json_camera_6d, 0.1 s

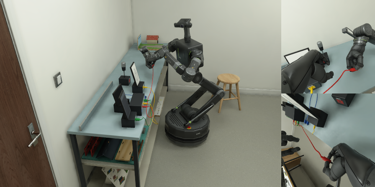R 139 -279 2437, 78 42 -46, -41 90 13, 2, tips 20 34 106, 19 56 107, 7 46 62, -10 44 56, -22 42 51. L 95 -289 2317, -6 55 83, 96 25 -9, 13, tips 15 -27 124, 15 -67 125, 6 -44 74, -10 -40 66, -22 -39 59. Base. Camera 1078, -5 -88 -47
{"right": {"position": [0.139, -0.279, 2.437], "rotation": [-0.466, -0.088, -0.880, -0.411, 0.903, 0.127], "gripper": 0.002, "thumb": [0.020, 0.034, 0.106], "index": [0.019, 0.056, 0.107], "middle": [0.007, 0.046, 0.062], "ring": [-0.010, 0.044, 0.056], "little": [-0.022, 0.042, 0.051]}, "left": {"position": [0.095, -0.289, 2.317], "rotation": [0.255, -0.797, 0.548, 0.965, 0.248, -0.089], "gripper": 0.013, "thumb": [0.015, -0.027, 0.124], "index": [0.015, -0.067, 0.125], "middle": [0.006, -0.044, 0.074], "ring": [-0.010, -0.040, 0.066], "little": [-0.022, -0.039, 0.059]}, "base": [0.000, 0.000, 0.000]}

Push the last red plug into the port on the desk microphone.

{"right": {"position": [0.139, -0.298, 2.449], "rotation": [-0.550, -0.013, -0.835, -0.292, 0.940, 0.177], "gripper": 0.000, "thumb": [0.020, 0.045, 0.101], "index": [0.021, 0.046, 0.101], "middle": [0.007, 0.046, 0.062], "ring": [-0.010, 0.044, 0.056], "little": [-0.021, 0.042, 0.051]}, "left": {"position": [0.098, -0.321, 2.353], "rotation": [0.311, -0.797, 0.518, 0.949, 0.225, -0.222], "gripper": 0.013, "thumb": [0.015, -0.027, 0.124], "index": [0.015, -0.067, 0.125], "middle": [0.006, -0.044, 0.074], "ring": [-0.010, -0.040, 0.066], "little": [-0.022, -0.039, 0.059]}, "base": [0.000, 0.000, 0.000]}
